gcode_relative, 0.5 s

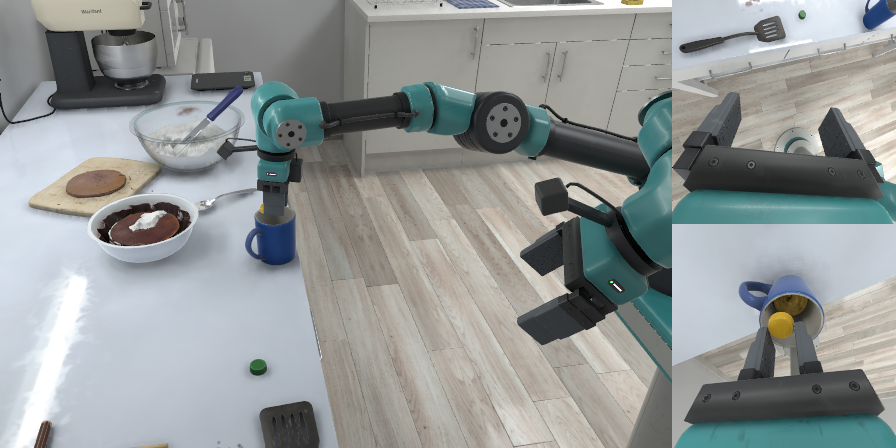R 854 -209 126, 6 0 -100, -21 -98 -1, 27. L 584 319 299, 57 -33 -75, -37 -92 13, 94. Camera 860 800 691, -10 -85 -52, -99 12 1

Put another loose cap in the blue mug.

T1 G91 G1 X0.8 Y-4.9 Z-10.9 A0.2 B0.4 C-0.3 S22.8
T2 G91 G1 X0.0 Y0.1 Z0.0
